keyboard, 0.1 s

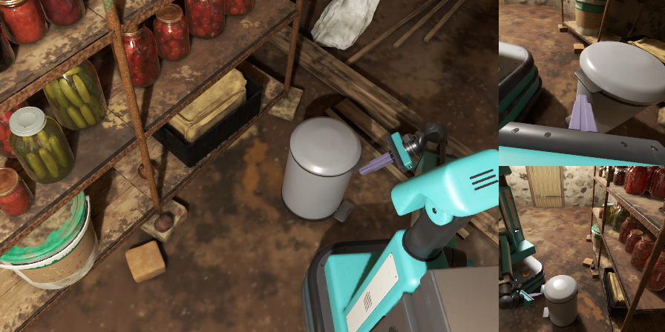R 458 1446 939, -77 62 -16, -20 0 98, 0. Camera 1760, 3 84 55, 100 -4 0

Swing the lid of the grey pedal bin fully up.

> a1 r6 s1
